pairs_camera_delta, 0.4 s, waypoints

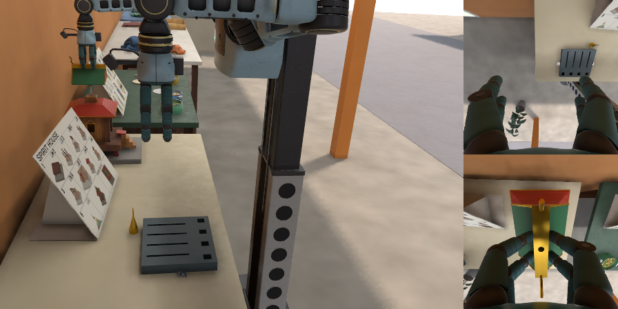R -548 -343 1670, -6 90 42, -19 -43 88, 15, tips 18 -15 130, 19 16 130, -19 16 130, -19 -15 130. L -142 -62 826, -6 91 40, -16 -41 90, 112, tips 19 66 131, 19 -66 131, -19 -66 131, -19 66 131. Base. Camera 1500, 6 -91 -40

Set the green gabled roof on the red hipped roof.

R: position x=-1 y=+20 z=+9 rotation rx=+0.0 ry=+0.1 rz=+0.0 grip=-15 thumb thumb_x=+0 thumb_y=+30 thumb_z=-18 index index_x=+0 index_y=-43 index_z=-33 middle middle_x=+0 middle_y=-44 middle_z=-33 ring ring_x=+0 ring_y=+43 ring_z=-33 | L: position x=+0 y=+0 z=+0 rotation rx=+0.0 ry=+0.0 rz=+0.1 | base forward=+0 left=+0 turn_left=+0.0
